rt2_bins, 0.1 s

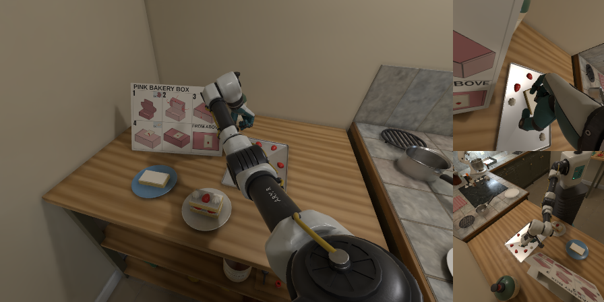R 515 -587 990, -14 21 -97, 5 -97 -22, 23, tips 16 20 106, 17 72 107, 6 44 73, -10 40 65, -21 39 59. Base. Head -45 37. Camera 76 -66 1446, 54 -55 -64, -70 -71 3

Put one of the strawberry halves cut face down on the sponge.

0 114 117 124 124 136 122 198 128 128 128 128 127 128 128 128 127 128 128 128 127 128 127 128 128 128 128 128
